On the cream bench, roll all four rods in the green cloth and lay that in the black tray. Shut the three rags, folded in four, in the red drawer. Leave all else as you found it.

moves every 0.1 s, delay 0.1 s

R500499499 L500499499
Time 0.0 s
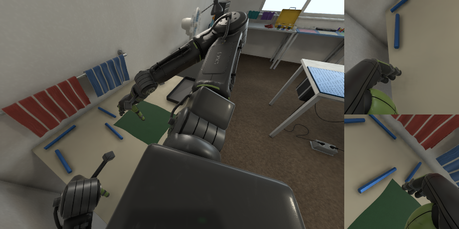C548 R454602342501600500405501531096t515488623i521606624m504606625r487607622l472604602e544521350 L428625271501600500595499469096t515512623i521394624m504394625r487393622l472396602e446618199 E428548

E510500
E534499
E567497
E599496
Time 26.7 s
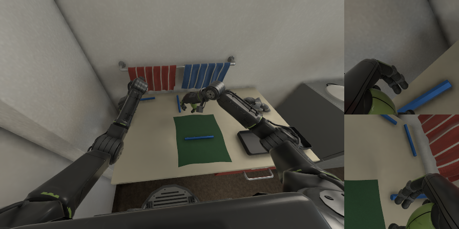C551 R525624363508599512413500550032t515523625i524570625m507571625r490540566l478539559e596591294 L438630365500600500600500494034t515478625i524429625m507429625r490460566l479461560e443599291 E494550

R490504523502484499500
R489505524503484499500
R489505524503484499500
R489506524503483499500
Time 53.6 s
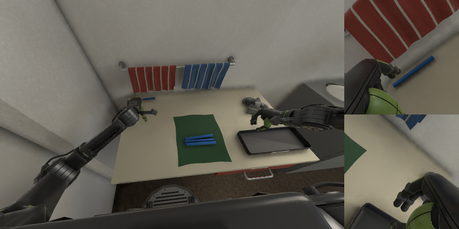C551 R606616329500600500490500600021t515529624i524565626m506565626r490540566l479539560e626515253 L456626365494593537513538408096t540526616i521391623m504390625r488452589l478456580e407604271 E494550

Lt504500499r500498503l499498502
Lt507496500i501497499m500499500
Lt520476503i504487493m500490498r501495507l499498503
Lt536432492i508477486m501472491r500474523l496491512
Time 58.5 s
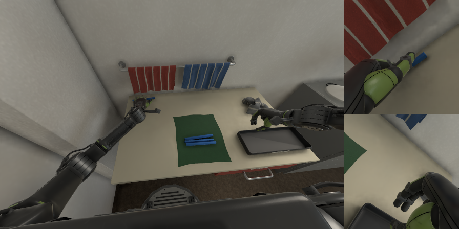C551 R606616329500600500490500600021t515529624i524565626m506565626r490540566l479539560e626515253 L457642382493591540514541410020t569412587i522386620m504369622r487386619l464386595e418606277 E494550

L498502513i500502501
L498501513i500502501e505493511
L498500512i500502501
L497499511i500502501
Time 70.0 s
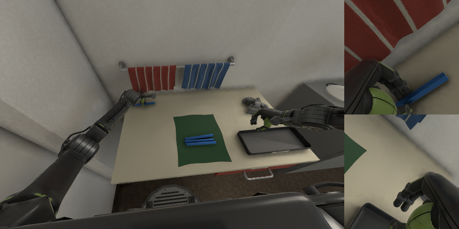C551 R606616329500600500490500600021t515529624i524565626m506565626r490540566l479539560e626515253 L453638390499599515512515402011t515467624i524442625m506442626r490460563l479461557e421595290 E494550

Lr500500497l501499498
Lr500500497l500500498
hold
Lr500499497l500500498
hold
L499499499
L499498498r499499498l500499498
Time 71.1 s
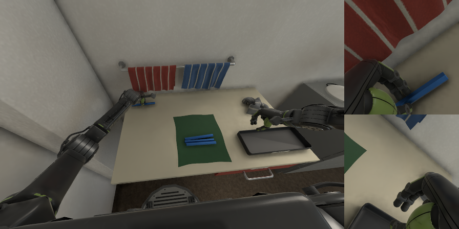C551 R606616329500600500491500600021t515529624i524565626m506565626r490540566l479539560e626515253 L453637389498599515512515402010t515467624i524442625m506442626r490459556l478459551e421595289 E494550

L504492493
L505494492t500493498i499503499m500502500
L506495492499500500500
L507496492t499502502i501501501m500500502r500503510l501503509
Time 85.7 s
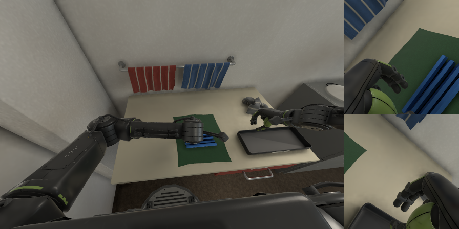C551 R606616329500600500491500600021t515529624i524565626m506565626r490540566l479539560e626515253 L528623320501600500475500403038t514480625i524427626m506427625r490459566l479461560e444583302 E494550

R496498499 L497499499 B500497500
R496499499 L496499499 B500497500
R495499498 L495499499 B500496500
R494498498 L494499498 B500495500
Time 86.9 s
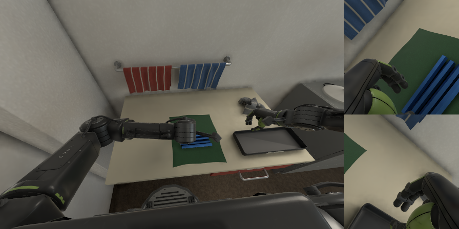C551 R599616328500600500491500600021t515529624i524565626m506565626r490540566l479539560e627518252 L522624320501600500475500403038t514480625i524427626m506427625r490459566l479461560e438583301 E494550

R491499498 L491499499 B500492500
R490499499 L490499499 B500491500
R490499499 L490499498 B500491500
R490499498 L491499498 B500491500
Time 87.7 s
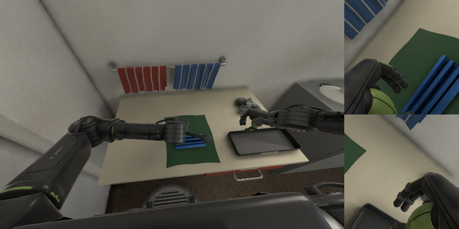C551 R591616328500600500490500600021t515529624i524565626m506565626r490540566l479539560e630524252 L514624319501600500475500403038t514480625i524427626m506427625r490459566l479461560e430582300 E494550

R489498498 L489499498 B499490500
R489498498 L489499498 B500490500
R488499499 L489499498 B500489500
R488500499 L488499499 B500489500
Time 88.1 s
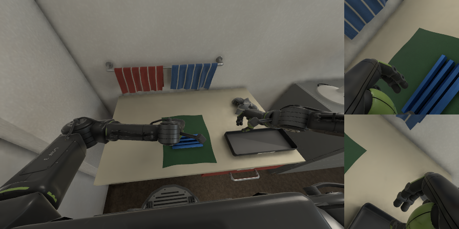C551 R587616328500600500490500600021t515529624i524565626m506565626r490540566l479539560e631527253 L510624319501600500475500403038t514480625i524427626m506427625r490459566l479461560e425582299 E494550

R490499499 L489499499 B500490500
R489498498 L489499498 B500490499
R488498498 L489499498 B500490499
R489499498 L489499498 B500490500
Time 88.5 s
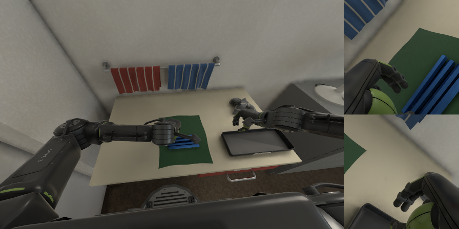C551 R582616327500600500490500600021t515529624i524565626m506565626r490540566l479539560e632532254 L505624318501600500475500403038t514480625i524427626m506427625r490459566l479461560e421582297 E494550

R490499499 L489499499e491496498 B499490500
R489499499 L489499499e491495498 B499490500
R489499498e502517502 L490498498 B500490500
R490498498e501521501 L490499498 B500490500
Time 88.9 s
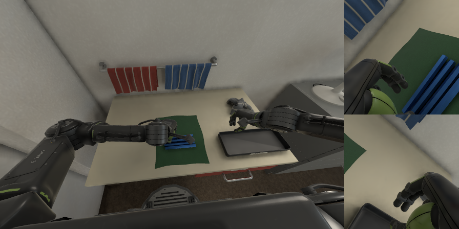C551 R578616327500600500490500600021t515529624i524565626m506565626r490540566l479539560e633540254 L501624318501600500475500403038t514480625i524427626m506427625r490459566l479461560e416581296 E494550

R490499499e501540494 L490500499 B500491500
R491499499e500551492 L491500498 B500491500
R491499498e498543494 L491498498 B500492500
R492499498 L491498499 B500492500
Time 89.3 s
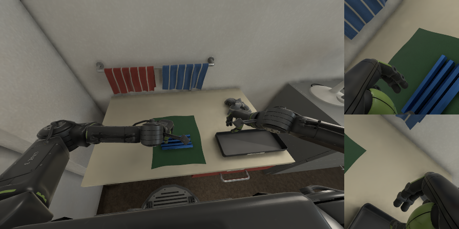C551 R574616327500600500490500600021t515529624i524565626m506565626r490540566l479539560e634555253 L497624318501600500475500403038t514480625i524427626m506427625r490459566l479461560e412580294 E494550

R491499499 L491499499 B500492500
R491499499 L492500498 B500492500
R492499499 L493499498 B500493500
R493498499 L493499499 B500494500
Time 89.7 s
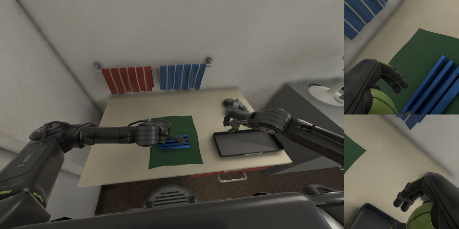C551 R570616326500600500490500599021t515529624i524565626m506565626r490540566l479539560e632567253 L493624317501600500475500403038t514480625i524427626m506427625r490459566l479461560e409580292 E494550

R493498498 L493499499 B499494500
R493499498 L493499499 B499495500
R494499498 L494499498 B500495500
R495499499 L495499498 B500495500
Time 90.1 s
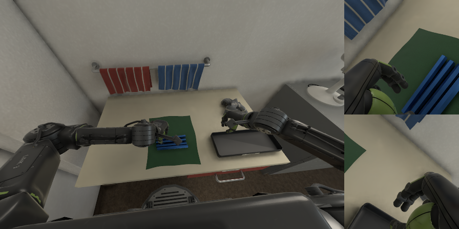C551 R568616326500600500490500600021t515529624i524565626m506565626r490540566l479539560e630571254 L491624317501600500475500403038t514480625i524427626m506427625r490459566l479461560e406580291 E494550

R496499500 L496499499 B500496500
R497499499 L496499499 B500497500
R496498499 L496499499 B500497500
R496498499 L496499499
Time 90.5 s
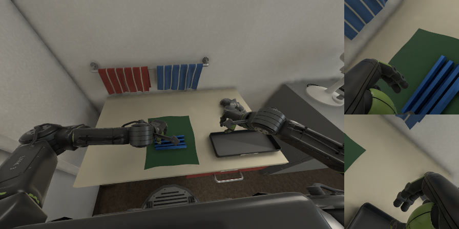C551 R566616326500600500490500599021t515529624i524565626m506565626r490540566l479539560e629574255 L489624317501600500475500403038t514480625i524427626m506427625r490459566l479461560e404579290 E494550

B500498500
R498499499 L498499499
hold
R499499499
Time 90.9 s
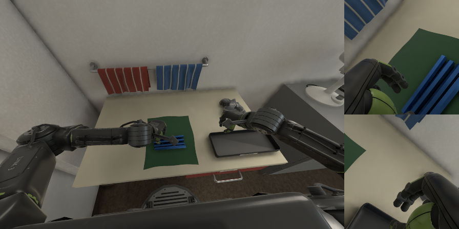C551 R565616326500600500490500599021t515529624i524565626m506565626r490540566l479539560e629575256 L488624317501600500475500403038t514480625i524427626m506427625r490459566l479461560e404579290 E494550

hold
hold
hold
R499499499t500499500i500501500
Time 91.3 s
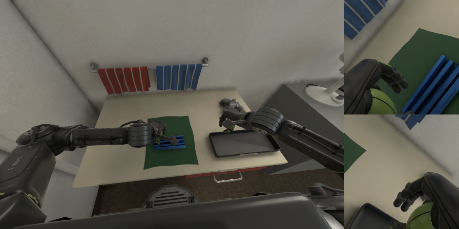C551 R565616326500600500490500599021t515529624i524565626m506565626r490540566l479539560e629575256 L488624317501600500475500403038t514480625i524427626m506427625r490459566l479461560e404579289 E494550

R497499497500498500500t500491500i500508500m500508500 L498499498500502500500
R494499496500495500500 L496499497500504500500
R491499494500491500500 L494499495500507500500
R488500492500488500500 L493499493500509500500
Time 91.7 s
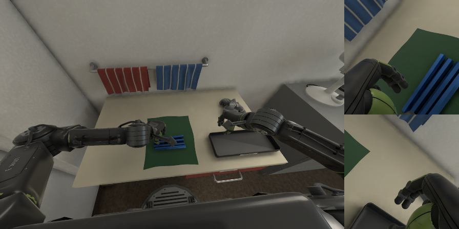C551 R564616325500600499485501599035t515522624i524571626m507572626r490540566l479539560e629575256 L487624316501600500471500404038t514480625i524427626m506427625r490459566l479461560e402579289 E494550

R485501490500486500500 L493499491501511500500
R484502489501485500500 L492500491501512500500
R484502488501484500500 L492500491500512500500
R484503488500483500500 L492500491500513500500
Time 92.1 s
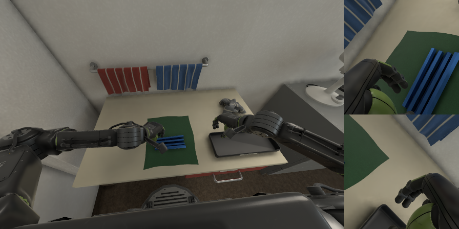C551 R558617321500600500464500593037t515520624i524572626m507573626r490540566l479539560e630574255 L484624313500600500455500411038t514480625i524427626m506427625r490459566l479461560e396577285 E494550

R484503488500483500500 L492500490500513500500
R484503488500484500500 L493500490500513500500
R484503488500484500500 L494500490500512500500
R483504488500484500500 L495501490500512500500
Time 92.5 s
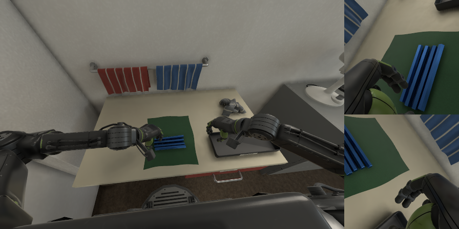C551 R551619316500600500442500581037t515520624i524572626m507573626r490540566l479539560e630573256 L482624309500600500438500421038t514480625i524427626m506427625r490459566l479461560e390573280 E494550

R484504488500484500500 L495501490500513500500
R484504488500484500500 L495501490500513500500e491489493
R485504488500484500500 L496501490500512500500
R484505488500484500500 L496501490500512500500
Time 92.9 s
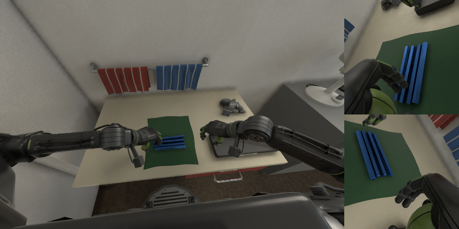C551 R544621311501600500423500564037t515520624i524572626m507573626r490540566l479539560e628577257 L480625305500600500424500434038t514480625i524427626m506427625r490459566l479461560e386570276 E494550

R485506488500484500500 L497502490500513500500
R485506487500483501500 L497503490500513500500
R485506487500484500500 L497504489500513500500
R484507486500484500500 L498505488500513500500
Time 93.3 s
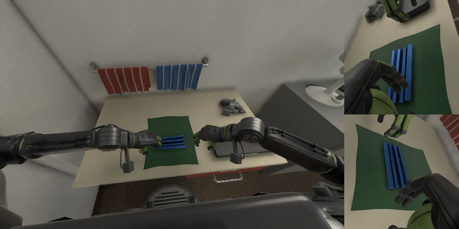C551 R538624306500600500410500543037t515520624i524572626m507573626r490540566l479539560e626581260 L478626301500600500413500450038t514480625i524427626m506427625r490459566l479461560e383567274 E494550

R485508486500484500500 L498505488500512500500
R486508486500484500500 L499505488500512500500
R485508487500484500500 L499506488500513500500
R485509486500484500500 L499507488500512500500
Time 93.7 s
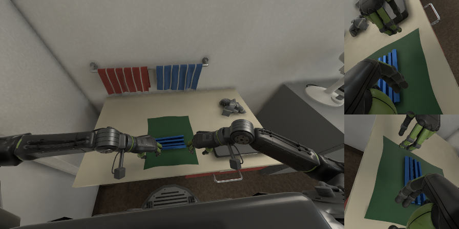C551 R531628300500600500402500519037t515520624i524572626m507573626r490540566l479539560e622587263 L478629296500600501405500468038t514480625i524427626m506427625r490459566l479461560e382566273 E494550

R487508487500485500500 L500506489499511500500
R489507489500487500500 L500505490499510500500
R491505492500491500500 L500504492500508500500
R494504494500494500500 L500503495500505500500
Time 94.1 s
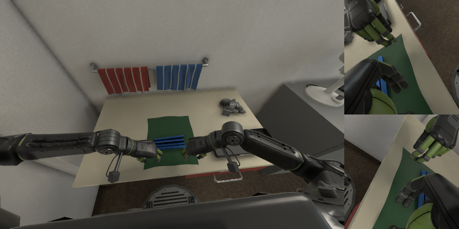C551 R526632295500600500400500498037t515520624i524572626m507573626r490540566l479539560e617592266 L478632291500600500401500484038t514480625i524427626m506427625r490459566l479461560e382565273 E494550

R497502496500497500500 L501501497
R499500498500499500500
L500499499
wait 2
R501500500 L500500499
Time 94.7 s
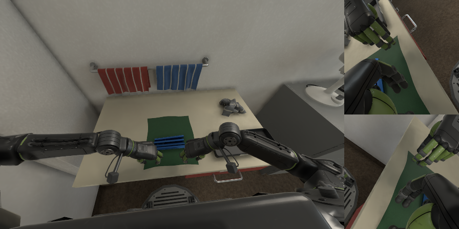C551 R525633294500600500400500494037t515520624i524572626m507573626r490540566l479539560e616594267 L478632291500600500401500487038t514480625i524427626m506427625r490459566l479461560e382565273 E494550

R501502500 L500502499501501500500
R501504499 L500504499
R500505499500499500500 L499506499
R501507500 L499507499
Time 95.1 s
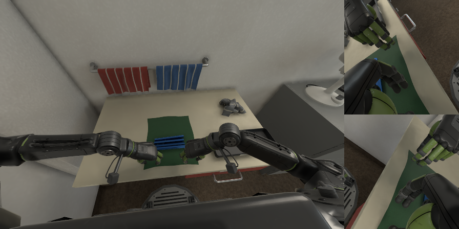C551 R525634294500600500400500494037t515520624i524572626m507573626r490540566l479539560e616594267 L478634291500600501401500488038t514480625i524427626m506427625r490459566l479461560e382565273 E494550

R501508500 L499507499500501501500
R501507499 L500507499
R501505499500499500500 L500506499
R501504500 L500505499
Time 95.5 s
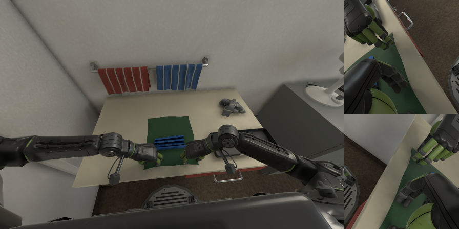C551 R525637294500600500400500493037t515520624i524572626m507573626r490540566l479539560e616594266 L478637290500600500401500489038t514480625i524427626m506427625r490459566l479461560e383567273 E494550

R500503500 L499503499
L499501499500501500500
Ri500501500
R500500499 L500500499500500500500
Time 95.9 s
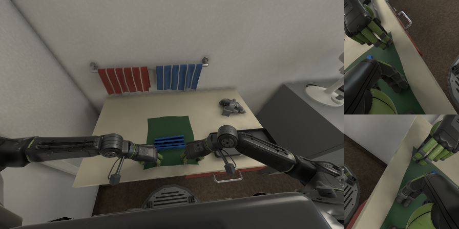C551 R525638294500600500400500492037t515520624i524572626m506573626r490540566l479539560e616595266 L477639290500600501401500490038t514480625i524427626m506427625r490459566l479461560e383568273 E494550

hold
Rt500501500
Rt500505500i500495500m500494500 Lt501493500i500506500m500505500
Ri500494500
Rt500505500 Lt500493500i500506500
Rt500504500i500494500m500494500 Lt500495500i500507499m500505500
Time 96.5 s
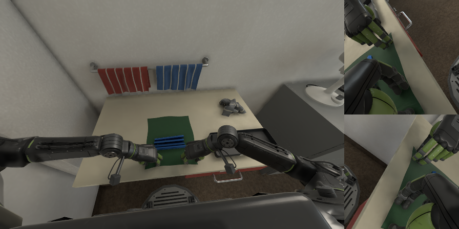C551 R525638294500600500400500492030t515524624i524568626m506569626r490540566l479539560e616595266 L478638290500600500401500489029t515474625i524430626m506431625r490459566l479461560e383568273 E494550

Rt500504500i500494500m500494500 Lt500495500i500507499m500505500
Rt500504500i500493500m500494500 Li500507499
Rt500505500i500492499m500494499 Lt500495500i500505500m500505500
Rt500505500i499492499m500494500 Lt500495499i500505500m500505500
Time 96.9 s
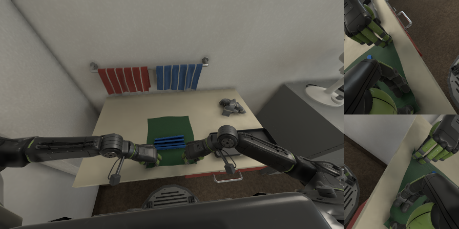C551 R525638294500600500400500492020t515528624i524564626m506562626r490540566l479539560e616595266 L477639290500600500401500489019t515470625i524437625m506436625r490459566l479461560e383568273 E494550

Rt500505500i499492499m500494500 Lt500494499i500505500m500505500
Rt500505500m500495500 Lt500495500i499506500m500505500
Rt500506500i500494500m500494500 Li499506500m500505500
Rt500506500i500493500m500494500 Lt500497500i499507499m500505500
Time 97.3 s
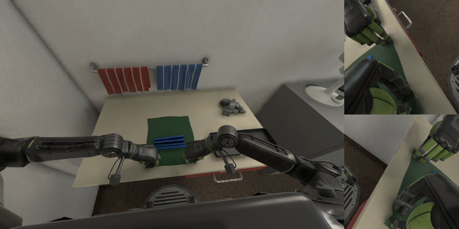C551 R525638294500600500400500493009t515533625i524558626m507555626r490540566l479539560e616595266 L478638290500600500401500489008t515464624i524440626m506442625r490459566l479461560e383568273 E494550

Rt500506500i500495500m500494500 Lt500495500m500505500
Rt500506500i499499499m500494500 Lt500495500i500503499m500505500
Rt500506499i499500498 Lt500495500m500505500
Rt500507499m500497499 Lt500493500m500505500
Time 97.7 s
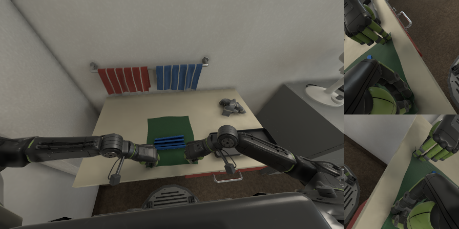C551 R525638294500600500400500493000t515539625i523551626m507548626r490540566l479539560e616595266 L477639290500600500401500489000t515461625i524444626m506448625r490459566l479461560e383568273 E494550

Rt500507499 Lm500505500
Lt500493499
Lt501489496i499507498m499506497l500500499
Rt500508496i499496499m499495497r500500499l500500499 Lt501480493i498511497m499509495r500500497l500500497
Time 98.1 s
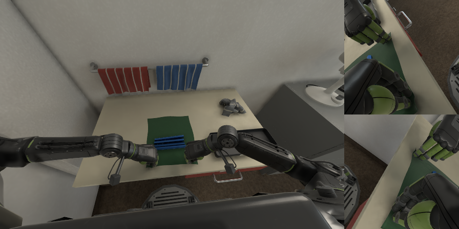C551 R525638294500600500400500492000t516543625i523555625m507548626r490540566l479539560e616595266 L477638290500600500401500489000t515458626i524444626m506452626r490459566l479461560e383568273 E494550

Rt501516493i499492497m498491495r500500497l500500497 Lt502475490i497513496m498512493
Rt502521490i498490496m498488493
Rr500500497 Lt501477490i497511496m498510494r500500497l501499498
Rr500500497l501501497 Ll501499498
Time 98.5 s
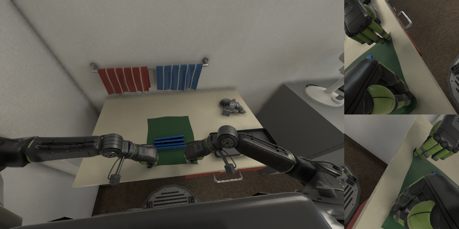C551 R526639294500600500400500492000t516546623i524553625m505543623r490540563l479539557e616595266 L477639290500600500401500489000t517455625i524448626m507454625r490460563l479461557e383568273 E494550

Rt501518492m500494496 Lr500500497l501499498
Rr500500497 Lt501477490i497511495r500500497l500500498
Rr500500497l500500498 Ll500500498
Rl500500498 Lr499499497l500500498
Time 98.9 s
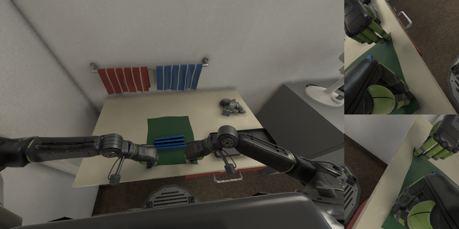C551 R525639294500600500400500492000t516547623i524554625m504543623r490540560l479540554e616595266 L477639290500600500401500489000t516453625i524448626m505455624r491460559l479460554e383568273 E494550

Rr500501497l500500498 Ll500500498
Rl500501498 Ll500499498
Lr500499499
Rr500501499l500501499 Lr500499499l500499499
Rl500501499 Lr500499499
R500499499r499501499 L500499499r500499499
R500494500r499501499 L500494500e499494502
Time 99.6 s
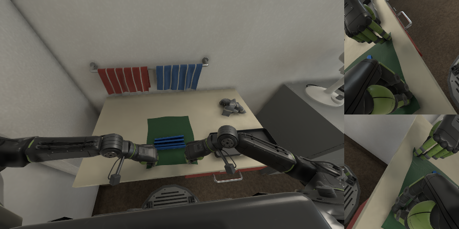C551 R525639294500600500400500492000t516548623i524554625m504543623r490541557l478541551e616595266 L477639290500600500401500489000t516453625i524448625m505455624r490458556l478458551e383568273 E494550

R500489500r499502499 L500489500
R500487500 L500487501
R500488501r500501500 L500487501
R500492500 L500491500
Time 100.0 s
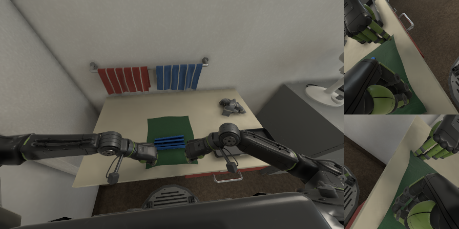C551 R525634294500600500400500492000t516548623i524554625m504542623r490543556l478542551e616594267 L477634291500600500401500489000t516453624i524448625m505455624r490457556l478458551e383565274 E494550

Rt501513494i498492497m501500498r500501499l500501499 L500497499t499504500i499501500m501495501r500501503l501501502
Rt500504498i499497499m501504500r500501498l500501498 Lr500502506l501502505
Rt499498500i500499500m501506502r500500499l500501500 Lr500502507l501502506
Ri500499500r500499502l501499502 Lt499499499i499503499m500498500
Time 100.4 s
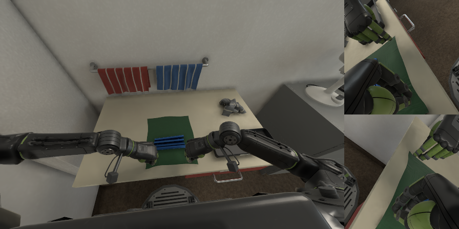C551 R525633295500600500400500492000t517548623i524555625m505545622r490544555l478543549e616593267 L477633291500600500401500489000t517456625i524447626m506452624r490459560l479460554e382564274 E494550

Rr500498504l501498504
Rr500499504 Lt499498499
Rr500499503l501499503 L501499500t499497499i499503499
Lr500499499l500500499
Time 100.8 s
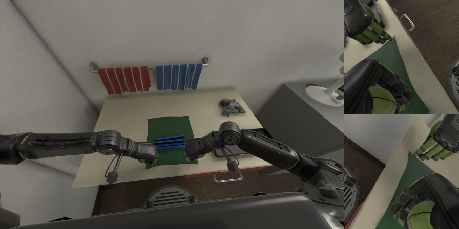C551 R526633295500600500400500492000t517547623i524556626m505546623r490542559l478541553e616593267 L477633291500600500401500489000t517456624i524447626m506452624r490460563l479461557e382564274 E494550

Lr500499498
Rt499499500r500500501 Lt499498499i500503499m500498501l500499498
hold
Rm500504502 Lm499498501
Rt499498500 Lt499498499
Lt499500499i499500500
